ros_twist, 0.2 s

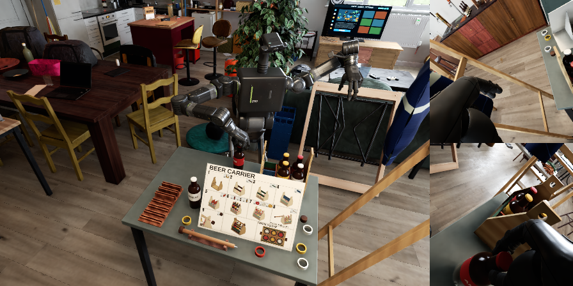R 419 -176 192, 0 0 -100, 13 99 0, 19, tips 15 28 124, 24 62 126, 6 63 125, -9 40 59, -21 39 53. L 338 355 460, 0 0 -100, -100 0 0, 96, tips 15 12 123, 24 -105 124, 6 -106 125, -10 -40 66, -21 -39 60. Base. Camera 1476 -379 993, -81 5 -59, 6 100 1

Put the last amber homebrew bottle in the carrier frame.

right_twist: {linear: {x: 0.107, y: 0.037, z: 0.160}, angular: {x: 0.02, y: 0.00, z: 0.02}}
right_gripper: {position: 0.004}
right_thumb: {thumb_x: 0.001, thumb_y: 0.008, thumb_z: -0.003}
right_index: {index_x: -0.002, index_y: -0.008, index_z: -0.001}
right_middle: {middle_x: 0.001, middle_y: -0.005, middle_z: 0.000}
right_ring: {ring_x: 0.000, ring_y: 0.000, ring_z: 0.000}
right_little: {little_x: -0.001, little_y: 0.003, little_z: -0.006}
left_twist: {linear: {x: -0.002, y: 0.000, z: 0.000}, angular: {x: 0.00, y: 0.00, z: 0.00}}
left_gripper: {position: 0.096}
left_thumb: {thumb_x: 0.000, thumb_y: 0.000, thumb_z: 0.000}
left_index: {index_x: 0.000, index_y: 0.000, index_z: 0.000}
left_middle: {middle_x: 0.000, middle_y: 0.000, middle_z: 0.000}
left_ring: {ring_x: 0.000, ring_y: 0.000, ring_z: 0.000}
left_little: {little_x: 0.000, little_y: 0.000, little_z: 0.000}
cmd_vel: {linear: {x: 0.000, y: 0.000}, angular: {z: 0.00}}
